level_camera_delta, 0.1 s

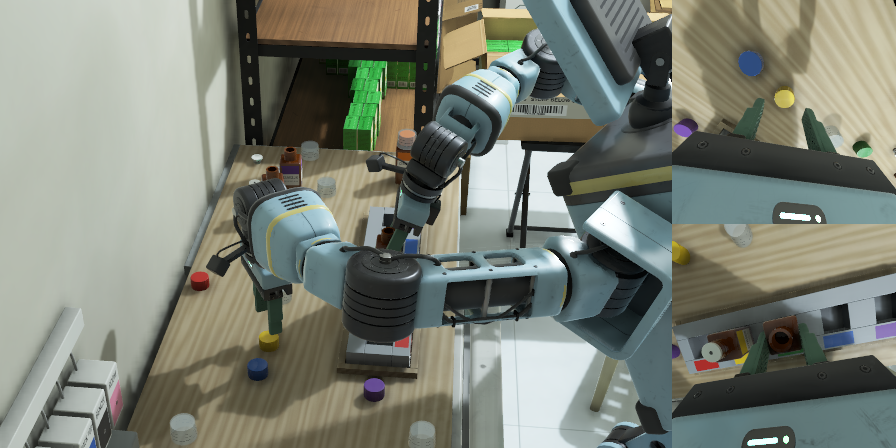R 85 998 1439, -35 94 4, 12 0 99, 40. L -118 1026 1289, 0 100 -1, -39 1 92, 54. Base. Camera 1102, 0 55 83, 100 1 0

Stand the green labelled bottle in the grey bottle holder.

R500510500500500500494 L500500500500500500500 B500500500
